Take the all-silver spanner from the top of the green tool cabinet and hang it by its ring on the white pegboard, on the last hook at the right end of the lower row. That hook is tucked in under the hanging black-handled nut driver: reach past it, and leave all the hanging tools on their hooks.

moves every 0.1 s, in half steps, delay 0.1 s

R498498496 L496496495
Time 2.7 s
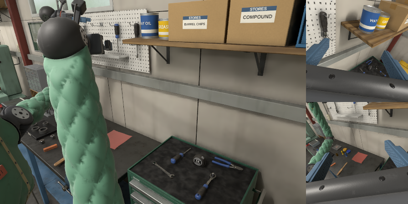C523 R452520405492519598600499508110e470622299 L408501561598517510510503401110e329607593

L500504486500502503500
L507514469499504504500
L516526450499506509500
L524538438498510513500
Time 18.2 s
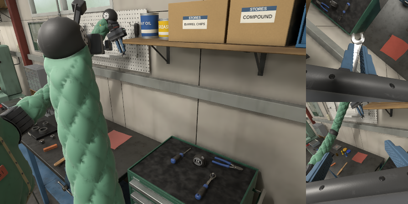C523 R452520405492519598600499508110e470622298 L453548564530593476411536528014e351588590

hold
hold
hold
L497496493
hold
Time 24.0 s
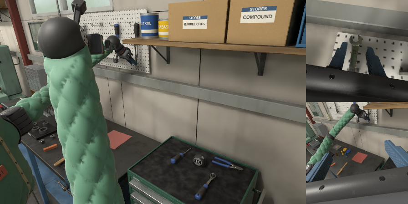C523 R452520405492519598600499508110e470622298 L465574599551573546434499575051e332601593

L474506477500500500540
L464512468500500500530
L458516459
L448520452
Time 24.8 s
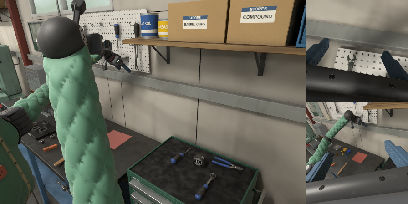C523 R452520405492519598600499508110e470622298 L449582584551572546434499575110e318605593

L465514466
L477508477
hold
hold
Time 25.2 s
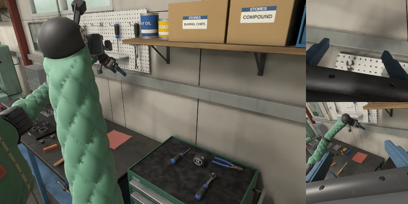C523 R452520405492519598600499508110e470622298 L443585579551572547434499575110e312608592

hold
hold
hold
L495494497
hold
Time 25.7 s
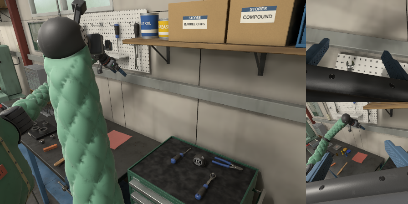C523 R452520405492519598600499508110e470622298 L443585579551573546434499575110e312608592

hold
hold
hold
hold
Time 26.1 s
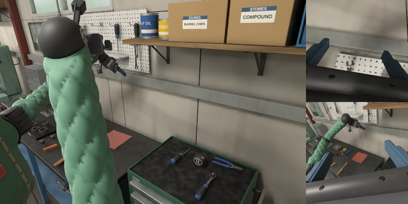C523 R452520405492519598600499508110e470622298 L443585579551573546434499575110e312608592

hold
hold
hold
hold
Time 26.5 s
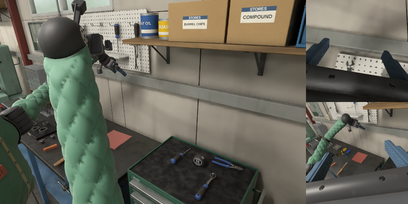C523 R452520405492519598600499508110e470622298 L443585579551573546434499575110e312608592

done
